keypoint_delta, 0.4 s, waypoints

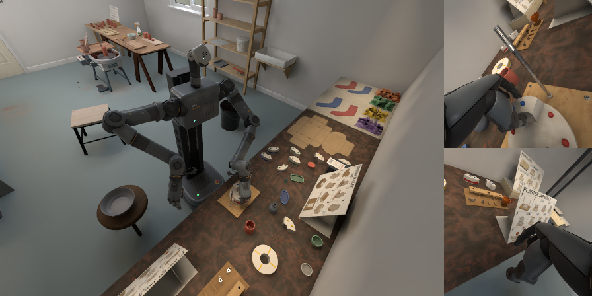R -191 918 476, 1 100 0, -12 0 -99, 31, tips 17 14 123, 26 78 125, 6 43 75, -13 40 67. L 163 1048 572, 1 100 3, -17 -3 98, 16, tips 16 -24 123, 25 -68 125, 6 -45 63, -14 -43 56. Base. Camera 1859, 3 72 69, 100 -4 0

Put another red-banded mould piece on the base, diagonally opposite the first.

R500499500501500504499500495t500500500i500501500m500500499r500500499 L501500501498500503499500494t500503500i500497500m500500500r500500500 B500500500
